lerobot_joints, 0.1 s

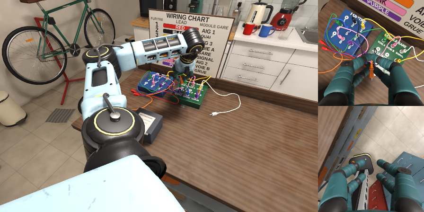R joints 116 72 -100 119 -76 99 -29, 396 -285 195, 0 0 -100, -23 -97 0, 25, tips 19 -20 131, 19 20 131, -19 20 131, -19 -20 131. L joints 78 92 -72 100 -116 90 -11, 428 593 154, 15 44 -89, 95 -31 1, 0, tips 18 5 130, 19 -4 131, -19 -9 130, -19 12 131. Torso joints 679. Base. Head 66 44. Camera 86 76 534, 29 66 -69, 92 -40 0
{"right_j1.pos": 115.9, "right_j2.pos": 72.0, "right_j3.pos": -99.9, "right_j4.pos": 119.3, "right_j5.pos": -75.8, "right_j6.pos": 98.9, "right_j7.pos": -29.1, "right_grip.pos": 22, "right_thumb_x.pos": 18.5, "right_thumb_y.pos": -20.4, "right_thumb_z.pos": 130.9, "right_index_x.pos": 18.6, "right_index_y.pos": 20.3, "right_index_z.pos": 130.7, "right_middle_x.pos": -18.6, "right_middle_y.pos": 20.4, "right_middle_z.pos": 130.9, "right_ring_x.pos": -18.6, "right_ring_y.pos": -20.4, "right_ring_z.pos": 130.9, "left_j1.pos": 77.7, "left_j2.pos": 91.7, "left_j3.pos": -72.2, "left_j4.pos": 99.6, "left_j5.pos": -115.7, "left_j6.pos": 89.8, "left_j7.pos": -11.0, "left_grip.pos": 0, "left_thumb_x.pos": 18.4, "left_thumb_y.pos": 5.1, "left_thumb_z.pos": 129.7, "left_index_x.pos": 18.6, "left_index_y.pos": -4.3, "left_index_z.pos": 130.6, "left_middle_x.pos": -18.6, "left_middle_y.pos": -9.1, "left_middle_z.pos": 130.4, "left_ring_x.pos": -18.6, "left_ring_y.pos": 12.4, "left_ring_z.pos": 130.6, "t1.pos": 679.0, "forward.pos": 0.0, "left.pos": 0.0, "turn_left.pos": 0.0, "pan.pos": 66.2, "tilt.pos": 43.5}

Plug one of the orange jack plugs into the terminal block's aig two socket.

{"right_j1.pos": 115.9, "right_j2.pos": 72.0, "right_j3.pos": -99.9, "right_j4.pos": 119.2, "right_j5.pos": -75.8, "right_j6.pos": 98.9, "right_j7.pos": -29.2, "right_grip.pos": 22, "right_thumb_x.pos": 18.5, "right_thumb_y.pos": -20.9, "right_thumb_z.pos": 130.7, "right_index_x.pos": 18.6, "right_index_y.pos": 21.0, "right_index_z.pos": 130.5, "right_middle_x.pos": -18.6, "right_middle_y.pos": 20.8, "right_middle_z.pos": 130.8, "right_ring_x.pos": -18.6, "right_ring_y.pos": -20.9, "right_ring_z.pos": 130.8, "left_j1.pos": 74.9, "left_j2.pos": 91.2, "left_j3.pos": -73.7, "left_j4.pos": 97.7, "left_j5.pos": -129.3, "left_j6.pos": 74.4, "left_j7.pos": -19.1, "left_grip.pos": 0, "left_thumb_x.pos": 18.4, "left_thumb_y.pos": -15.0, "left_thumb_z.pos": 117.4, "left_index_x.pos": 18.6, "left_index_y.pos": 28.9, "left_index_z.pos": 105.1, "left_middle_x.pos": -18.6, "left_middle_y.pos": 25.2, "left_middle_z.pos": 107.4, "left_ring_x.pos": -18.6, "left_ring_y.pos": -22.9, "left_ring_z.pos": 107.6, "t1.pos": 679.0, "forward.pos": -0.1, "left.pos": 0.0, "turn_left.pos": 0.0, "pan.pos": 66.1, "tilt.pos": 43.5}
